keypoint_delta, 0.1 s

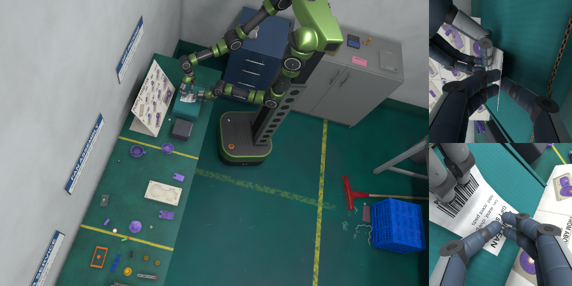R 47 1777 1227, -18 78 -60, -79 -48 -38, 0, tips 0 -7 144, 12 10 146, -12 10 147. L 123 1766 1206, -81 56 17, 54 83 -11, 0, tips 0 6 145, 12 -7 146, -12 -7 146. Base. Camera 2666, 13 89 43, 99 -14 0

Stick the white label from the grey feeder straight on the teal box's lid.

R500503500506503503493496497t500492503i500500500m500500500 L500500500t500499499i500502499m500502499 B500500500
